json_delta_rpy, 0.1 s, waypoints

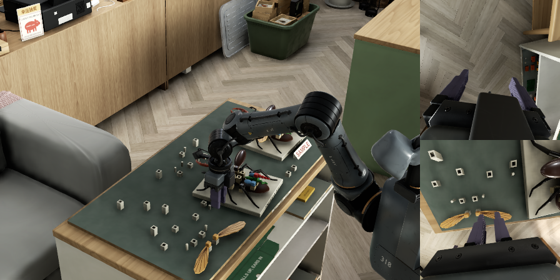R 305 -546 975, 0 0 -100, -90 -43 0, 22. L 462 -37 707, 0 0 -100, 0 -100 0, 94. Base. Camera 1135 634 2110, -47 -70 -54, -84 55 2

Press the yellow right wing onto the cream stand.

{"right": {"position": {"x": 21.9, "y": 33.4, "z": -10.0}, "rotation": {"roll": 0.2, "pitch": -0.3, "yaw": -0.2}}, "left": {"position": {"x": -0.6, "y": 0.4, "z": 0.1}}, "base": {"forward": 0.8, "left": -0.3, "turn_left": 0.0}}
